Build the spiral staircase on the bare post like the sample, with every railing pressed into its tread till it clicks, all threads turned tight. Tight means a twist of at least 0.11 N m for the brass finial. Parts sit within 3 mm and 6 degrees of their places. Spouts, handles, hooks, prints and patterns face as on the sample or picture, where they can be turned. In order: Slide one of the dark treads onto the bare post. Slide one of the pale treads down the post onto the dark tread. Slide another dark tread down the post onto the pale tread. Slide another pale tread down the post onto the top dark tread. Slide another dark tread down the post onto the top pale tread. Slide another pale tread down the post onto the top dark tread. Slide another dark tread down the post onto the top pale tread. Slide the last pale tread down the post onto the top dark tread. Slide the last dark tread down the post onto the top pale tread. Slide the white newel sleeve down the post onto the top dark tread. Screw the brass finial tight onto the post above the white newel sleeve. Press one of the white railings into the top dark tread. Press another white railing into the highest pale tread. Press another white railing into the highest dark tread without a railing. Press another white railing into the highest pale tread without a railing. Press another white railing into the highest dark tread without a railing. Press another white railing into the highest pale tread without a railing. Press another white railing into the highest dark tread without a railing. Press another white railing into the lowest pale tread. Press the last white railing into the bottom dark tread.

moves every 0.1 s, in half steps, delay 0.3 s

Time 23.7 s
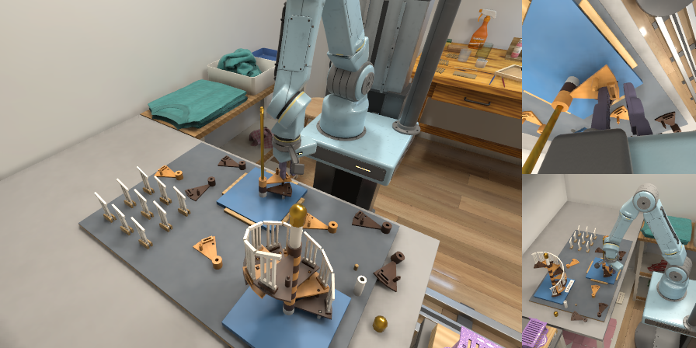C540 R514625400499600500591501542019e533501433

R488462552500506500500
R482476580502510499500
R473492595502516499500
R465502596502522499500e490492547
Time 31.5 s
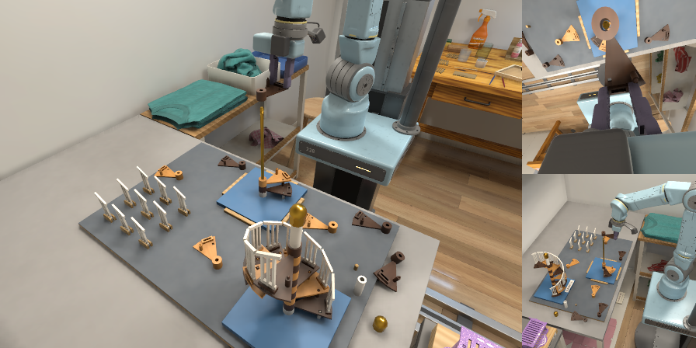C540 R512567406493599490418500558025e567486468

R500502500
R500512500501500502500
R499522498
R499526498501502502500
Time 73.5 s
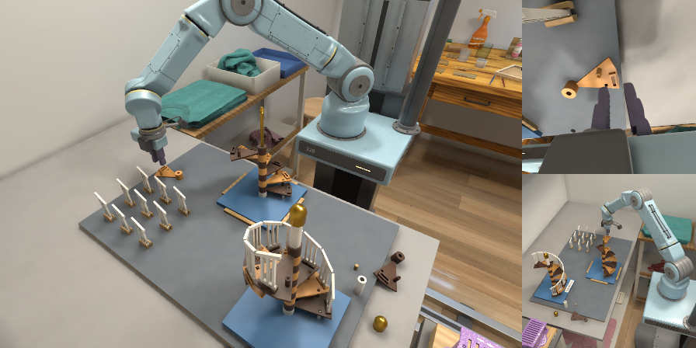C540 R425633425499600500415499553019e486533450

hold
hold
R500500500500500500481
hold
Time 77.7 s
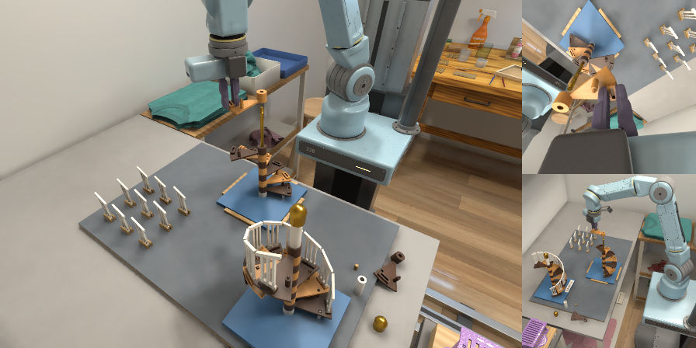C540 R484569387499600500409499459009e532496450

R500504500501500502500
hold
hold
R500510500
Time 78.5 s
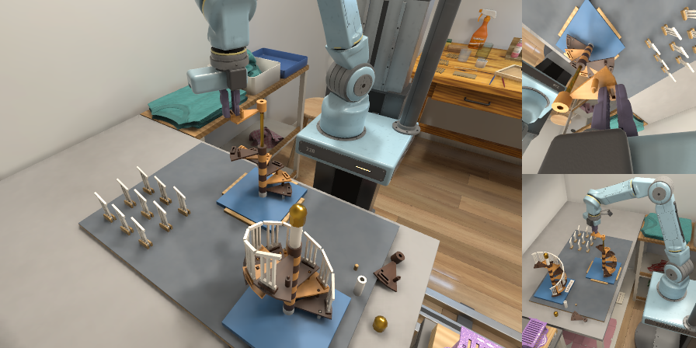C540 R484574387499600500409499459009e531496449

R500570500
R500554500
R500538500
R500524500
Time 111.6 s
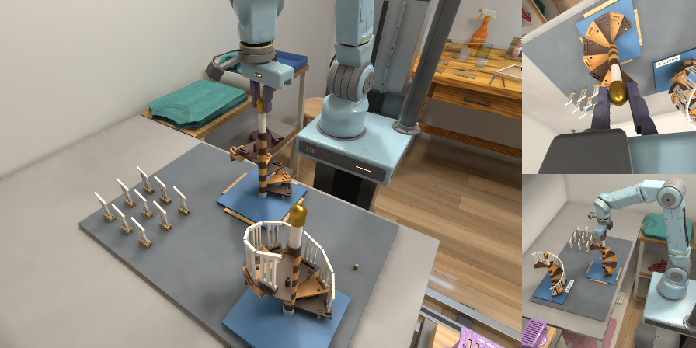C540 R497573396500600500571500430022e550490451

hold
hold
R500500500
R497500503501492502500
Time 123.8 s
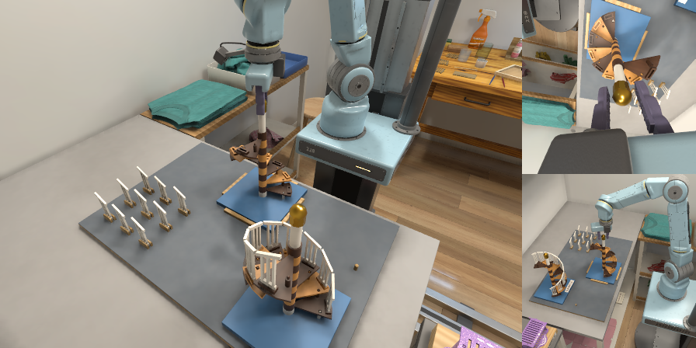C540 R499573398499600501485500401032e542490460

hold
hold
hold
R500500500
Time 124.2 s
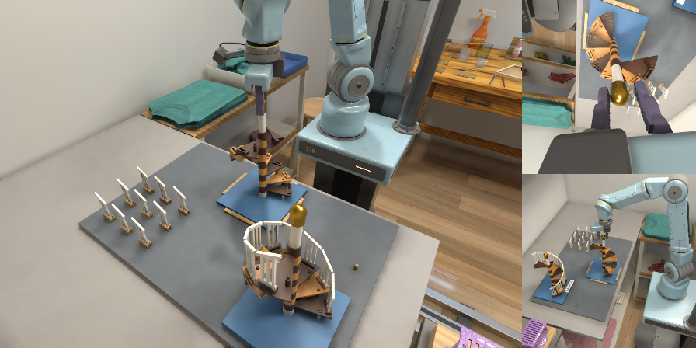C540 R499573397499600500485500401023e542490460

hold
R500500500500502500500
R502500499500512500500
R504500499500526500500
R506500498500550500500
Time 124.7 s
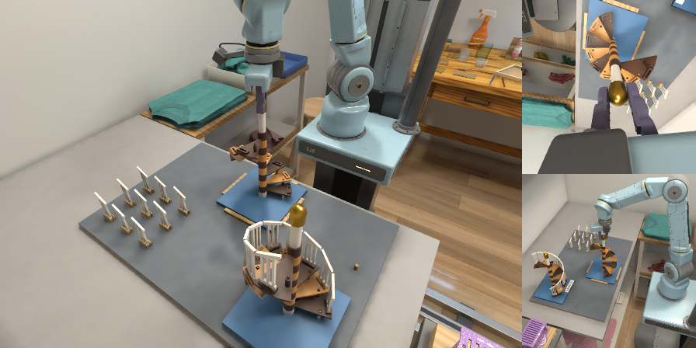C540 R499573397499600500485500401022e541491460

R508500497500572500500
R507500496500588500500
R506500494500596500500
R506500492501598502500
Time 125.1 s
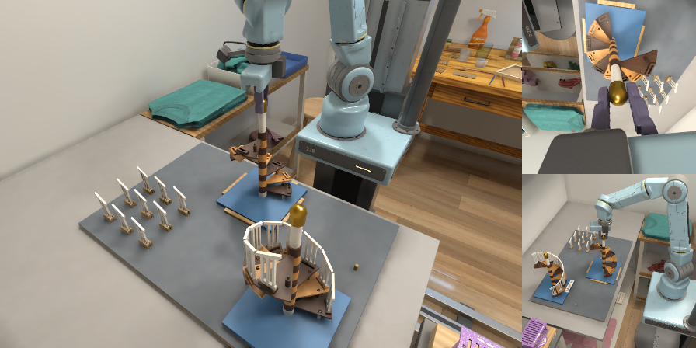C540 R500573397499600500458500409022e543490459

R506500492501600502500
R503500491500598500500
R501500491500598500500
R499500492501598502500
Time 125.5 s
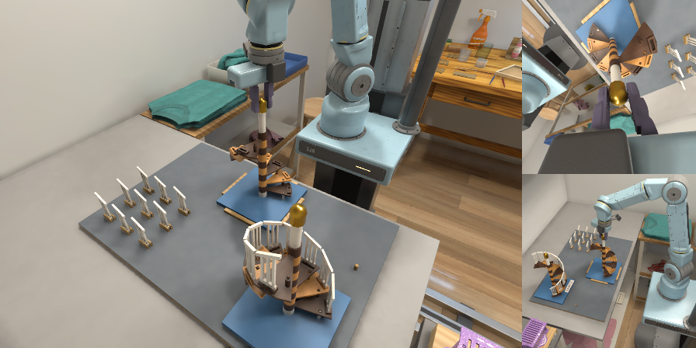C540 R501573395499600500409499459022e545490457

R497500491503600501500
R495500491503600501500
R496500493501602502500
R494500494501602502500
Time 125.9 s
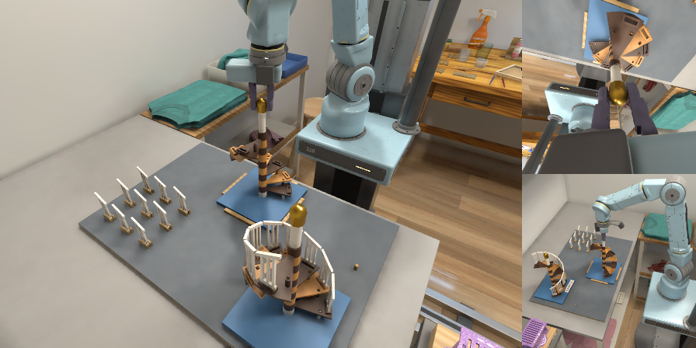C540 R501573393500600501405499532022e545491454

R492500494503604501500
R491500497502606499500e494504494
R491500499501604502500e495502497
R490500501501602502500
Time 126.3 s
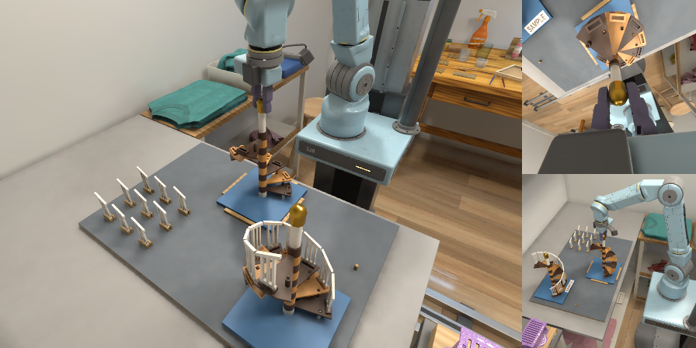C540 R500574392500600501454499589022e545491452

R491500503502602499500
R491500505502604499500
R494500506502604499500
R494500508502604499500
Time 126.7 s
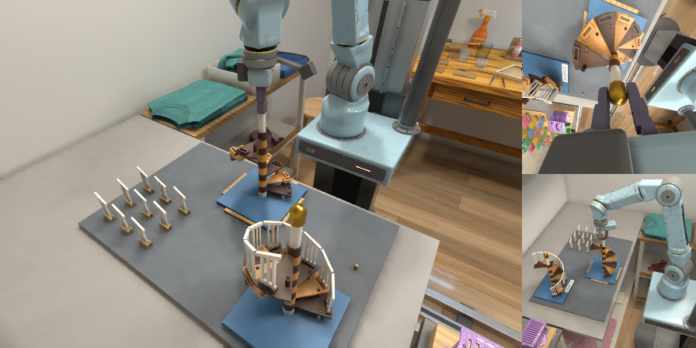C540 R498574391500600501529499596022e544491451

R496500508502604499500
R497500509502604499500
R499500511500604500500
R501500510500604500500
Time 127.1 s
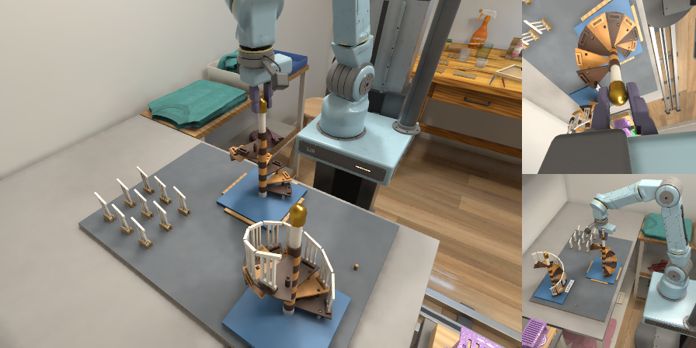C540 R496574393501600500588499547022e546491450

R503500509500600500500
R504500507500590500500
R504500507500572500500
R503500503502548499500
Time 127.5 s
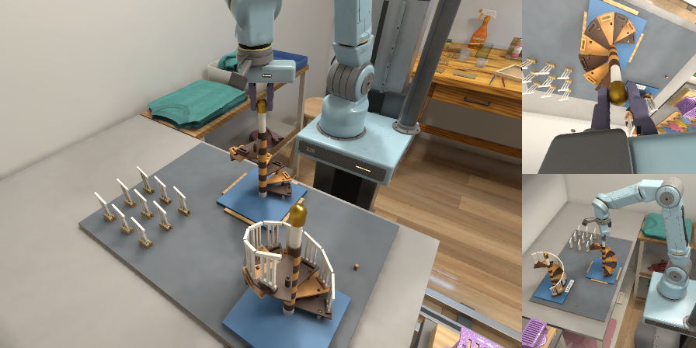C540 R496574395501600499596499471022e548491450

R503500501502528499500
hold
hold
hold
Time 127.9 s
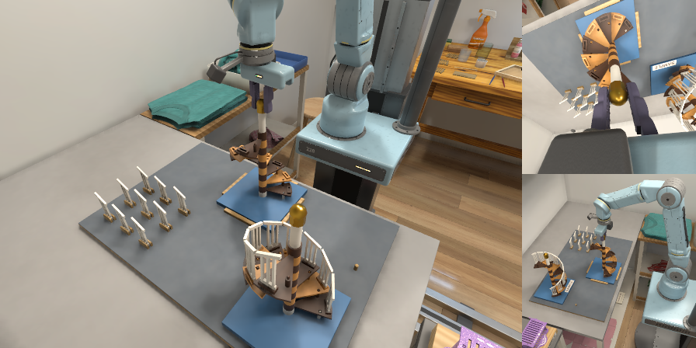C540 R497574396501600500573499431022e549490450

R500500500501500502510
hold
hold
hold
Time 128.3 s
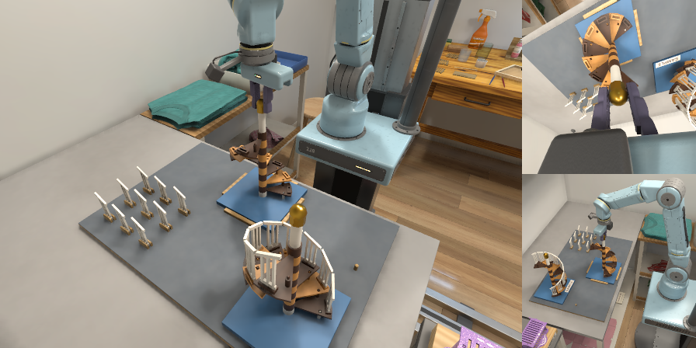C540 R497574396500600500571500429024e549490450

R498500501500496500500
R495500504500490500500
R492500503500474500500
R493500498500450500500
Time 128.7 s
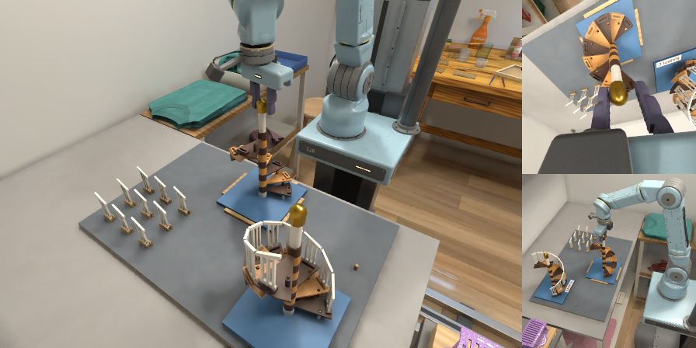C540 R497574396500600500571500430032e549490450

R495500491498426501500
R496500489498410501500
R497500486500400500500
R499500485500396500500
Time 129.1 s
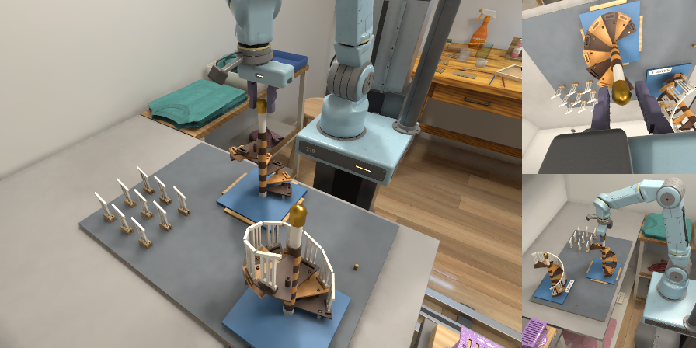C540 R495574396500600499591500459032e548491450

R502500487500396500500e484504503
R504500488500398500500
R507500489498396501500
R511500488498394501500
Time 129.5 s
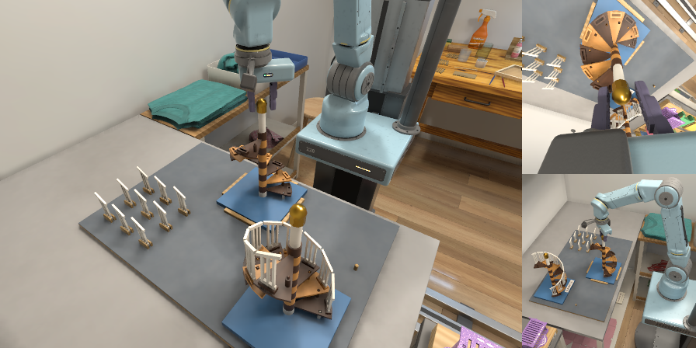C540 R495574393500600499594500534032e545491450

R512500492500394500500
R513500494500394500500
R514500497500396500500
R515500501500396500500
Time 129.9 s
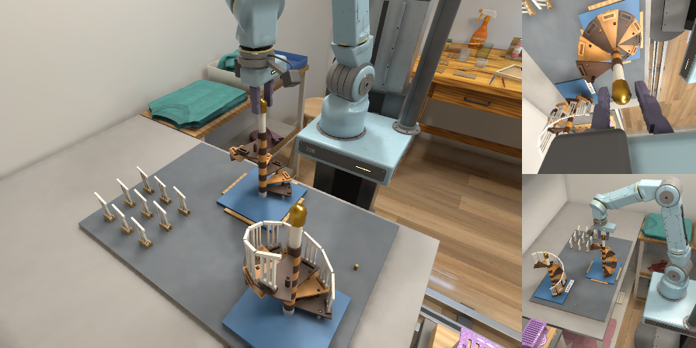C540 R497574391500600499542501591032e544492451

R513500502500396500500
R512500504500396500500
R511500509500396500500
R510500511498396501500
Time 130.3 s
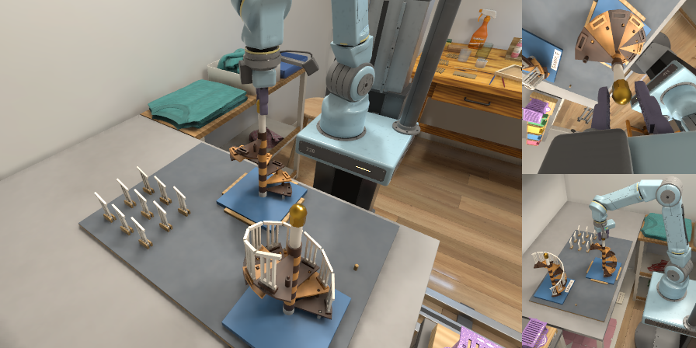C540 R500574390501600500466500594032e544491452

R508500512498398501500e499496517
R506500513500398500500
R502500512500400500500
R500500513500402500500
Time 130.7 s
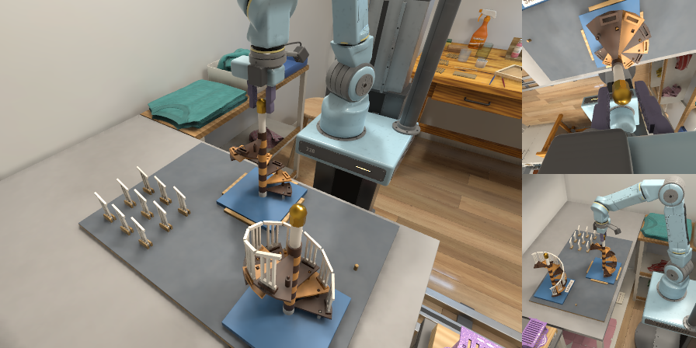C540 R502574392500600500410500543032e545490455

R498500513499402498500
R496500512499402498500
R494500513498402501500
R493500511498402501500
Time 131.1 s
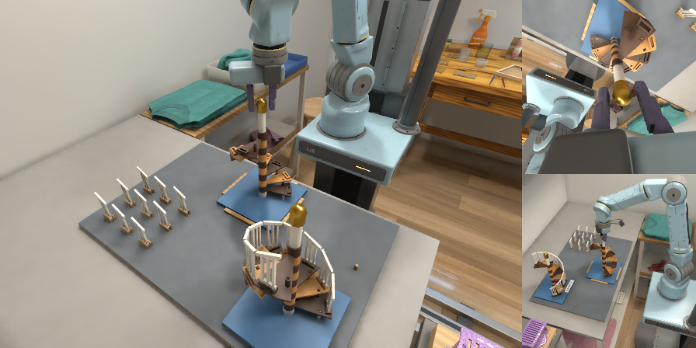C540 R502574395500600501405500470032e544490457

R490498508500408500500
R489500506500422500500
R493500504500444500500
R496500501500466500500
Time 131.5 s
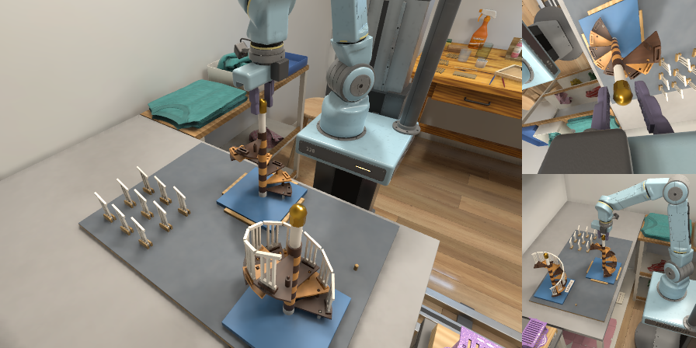C540 R501573397500600500448500415032e544490459

hold
hold
hold
R499500496498500501500
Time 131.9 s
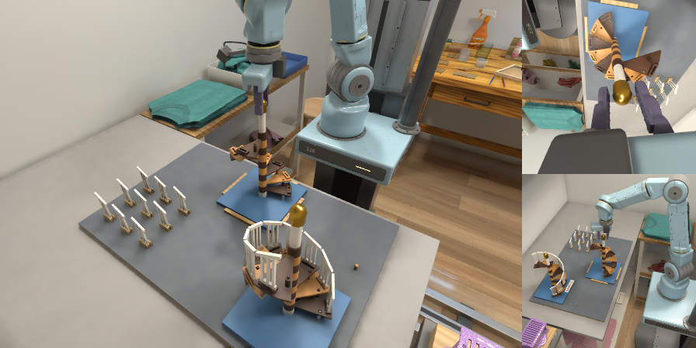C540 R500573398499600500474500403032e543490460

R497500492498500501468
hold
hold
hold
hold
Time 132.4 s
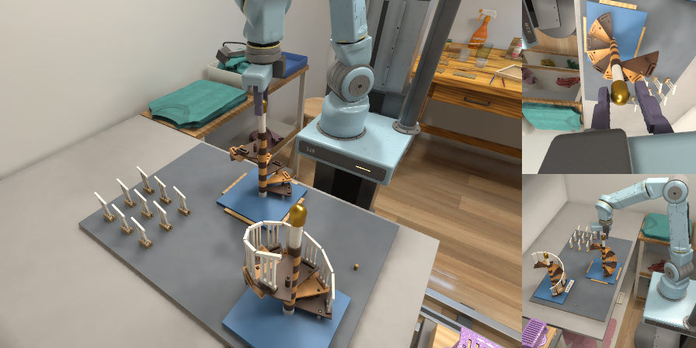C540 R499573397499600500474499403031e542490459

hold
R500500500500502500500
R502500499500512500500
R504500499500528500500
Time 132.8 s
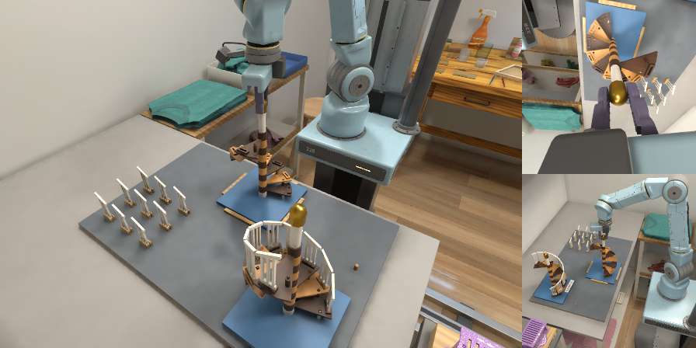C540 R499573397499600500474499403022e542490459

R506500498500556500500
R507500496500580500500
R506500494500592500500
R506500494500598500500
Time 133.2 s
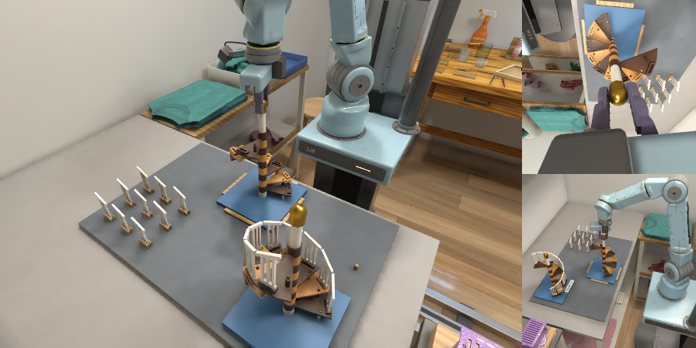C540 R500573397499600500459499409022e543490459

R504500492501600502500
R503500491501600502500
R501500491500600500500e496502493
R499500492500600500500e494502494
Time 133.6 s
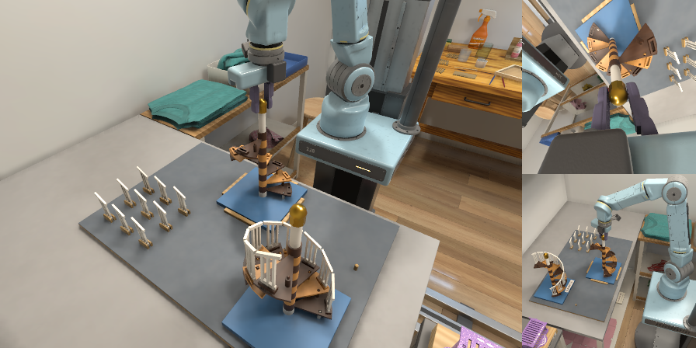C540 R501574395499600500410499456022e545490457

R497500492503598501500
R497500492503600501500
R495500491500600500500
R494500494501602502500
